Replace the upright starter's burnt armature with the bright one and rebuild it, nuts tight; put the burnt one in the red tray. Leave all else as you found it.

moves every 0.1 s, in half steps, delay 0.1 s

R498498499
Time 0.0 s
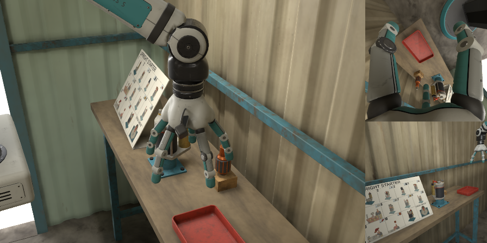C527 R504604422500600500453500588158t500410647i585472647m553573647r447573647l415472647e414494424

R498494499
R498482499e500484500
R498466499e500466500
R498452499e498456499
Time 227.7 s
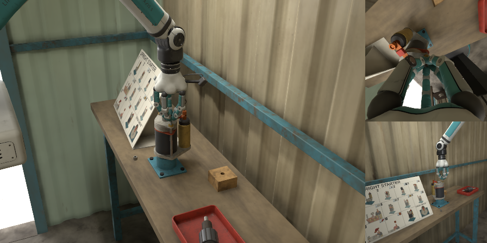C527 R493629525500600500414500449009t500490647i510497646m507510647r492512647l488496647e437499472

R499508497
R499510497
R499510497
R499506497
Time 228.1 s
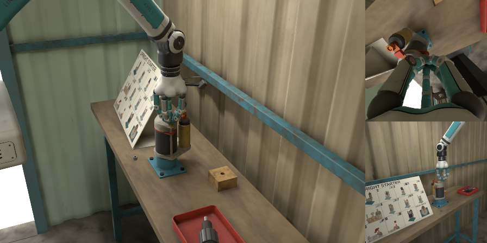C527 R493631525500600500414500449009t500490647i510497646m507510647r492512647l488496647e438500472

hold
hold
R499502497500544500500t499513493i484505490m485484486r512480486l519510486
R498502496500588500500t499514492m485483485r513480485l520510485
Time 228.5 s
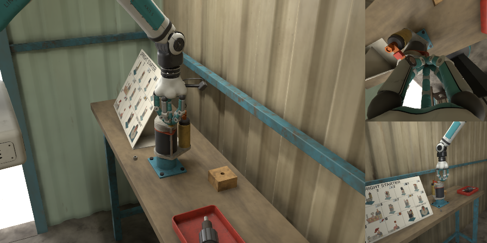C527 R493632525500600500414500449009t500490647i510497646m507510647r492512647l488496647e438500473

R497502498500604500500t499513492i484505489
R497502498500606500500t499513492l519510486
R497502498500606500500
R498502499500606500500
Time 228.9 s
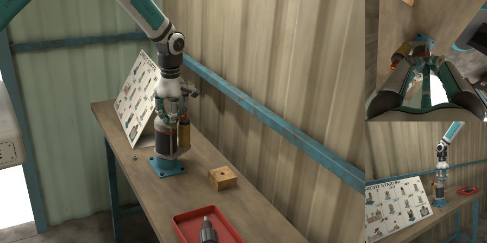C527 R493632525500600500402500518008t500490647i510497646m507509647r492512647l488497646e438500473

R498502499500606500500
R498502499500606500500
R498502499500606500500t499513492i484506490m484484485r512479485l519509486
R498502499500606500500
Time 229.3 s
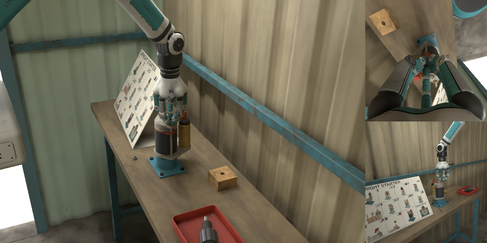C527 R492632525500600500444500583008t500490647i510497646m507509647r493512647l488497646e438500473

R498502499501606498500
R501502498501606498500
R501502498500606500500
R501502498500606500500
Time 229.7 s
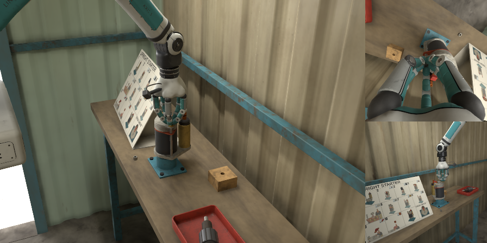C527 R492632525501600500520500598008t500489647i510497646m507509647r492511647l488496646e438500473

R499502497500606500500
R499502497502606501500
R500502496502606501500
R500502496500606500500t499514492i485506490m484485486
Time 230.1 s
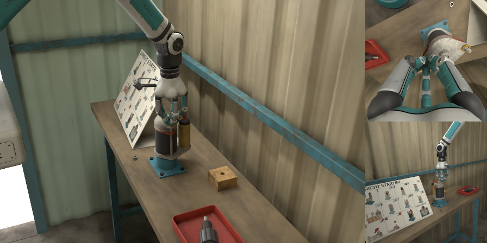C527 R492632525500600500584500555008t500489647i510497646m507509647r492511647l488496646e438501473

R500502496500606500500
R500502496500606500500
R499502494500606500500
R499502494500606500500
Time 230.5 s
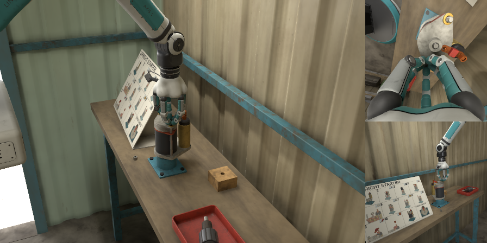C527 R492632525500600500598500478008t500489647i510497646m507509647r492511647l488496646e438501473

R499502494500606500500
R499502494500606500500
R497502493500606500500
R497502493500606500500
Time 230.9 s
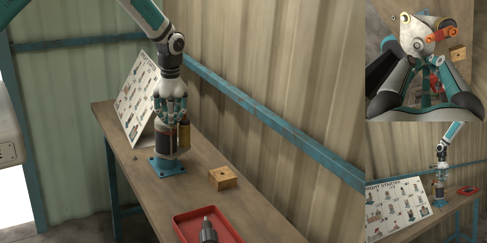C527 R492632525500600500553500415008t500489647i510497646m507509647r492511647l488496646e438501473

R496502495500606500500t499512493i486505491m486486487r511481487l517509488
R496502495500606500500t500506497i494503496m493494495r505491495l508504495
R496502495500606500500t500499500i501500500m499500500r500499500l500500501
R496502495499578502500m500501500r500501500l499500500
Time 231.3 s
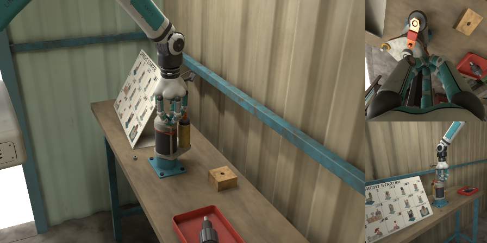C527 R493632525500600500477500403009t500489647i510497647m507510647r492511647l488496646e438500473

R498502496499536502500r500501500
R498502496500482500500t500500499i500500499m500501499r499501499l499500499
R498500496500430500500t500499499i501500499m500501499r499501499l498500499
R498498496500404500500t500494499i505498499m503504499r496504499l495498499
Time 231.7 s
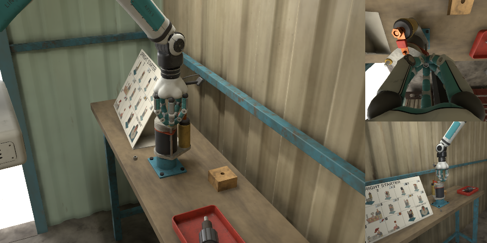C527 R492633525500600500451500413013t500487648i512496647m509511647r491513647l486495647e438501473

R498498496500396500500t500490499i509497500m505507500r495506500l490497500
R498498496500396500500t500491499m504506500r496505500l493498500
R499498497500396500500t500496500i505498501r499502501l497499501
R501498498502396501500
